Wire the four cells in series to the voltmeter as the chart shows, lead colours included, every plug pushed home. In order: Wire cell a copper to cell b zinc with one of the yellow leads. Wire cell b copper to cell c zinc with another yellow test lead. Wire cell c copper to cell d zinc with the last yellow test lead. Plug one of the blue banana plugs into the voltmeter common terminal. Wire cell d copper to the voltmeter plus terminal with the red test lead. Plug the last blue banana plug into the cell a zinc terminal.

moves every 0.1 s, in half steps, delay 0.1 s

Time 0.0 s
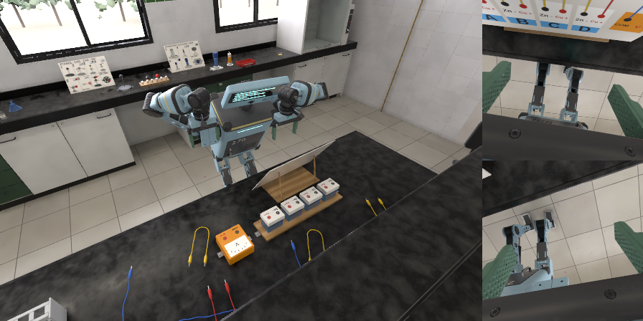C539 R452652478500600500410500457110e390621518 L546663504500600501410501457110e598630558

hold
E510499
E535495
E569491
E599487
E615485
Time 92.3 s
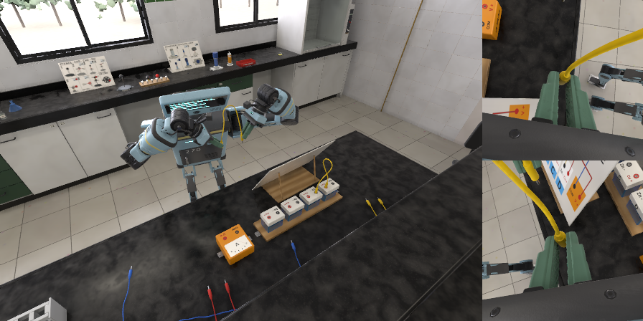C539 R471646465564573524535500406010e377653462 L495647480448582476458500591010e560652540

B500517496
B500520495
B501523495
B501525494
B501528493
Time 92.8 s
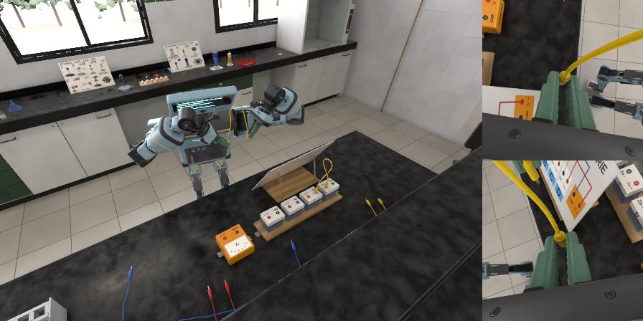C539 R479646466564573523534500406010e386653465 L503647481448582476459500591010e570652540

B501531493
B501533493
B501534492
B501536491
B501537491
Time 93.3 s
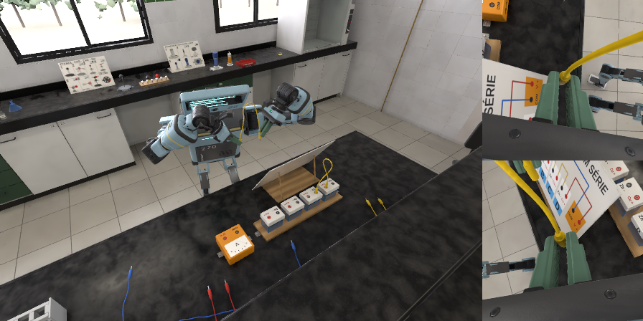C539 R493646469565573521531500405010e400653471 L517647483447582478462500592010e586652540

B501538491
B502539491
B502539491
B501539491
B501539491
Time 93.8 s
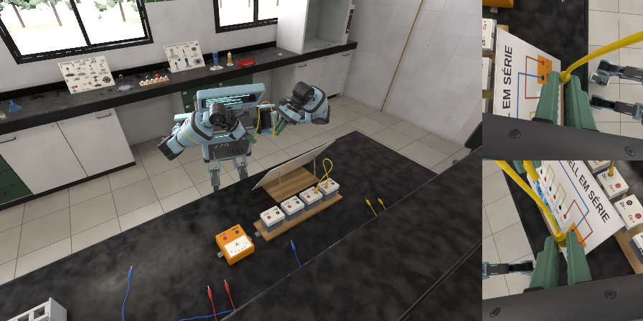C539 R510646472565573519528500404010e417653477 L535647485446582480465500594010e606652539

B501538491
B501537491
B501536491
B501534492
B501532493
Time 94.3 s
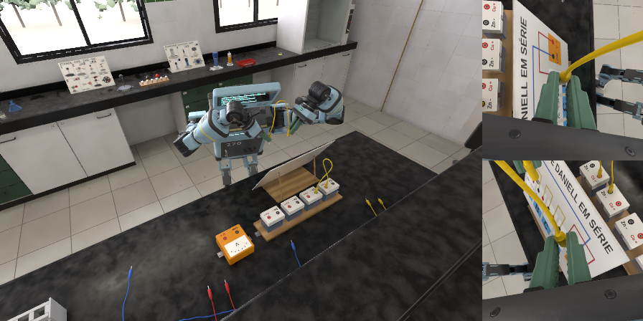C539 R527646474566573517524500403010e433653482 L553647486446582482468500595010e624652538

B501530493
B501528493
B501525494
B501522495
B501519496
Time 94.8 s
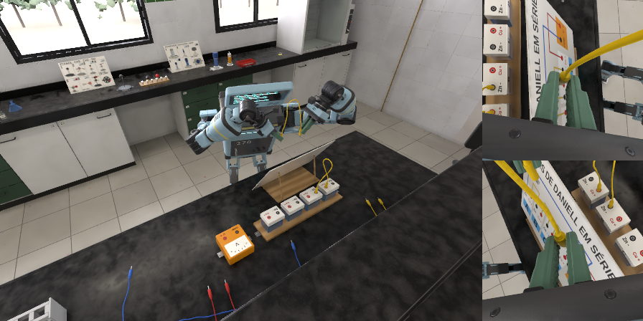C539 R539646475566573515522500402010e445653485 L565647487445582483471500596010e637652537

B500516496
B500513497
B500509498
B500506499
hold
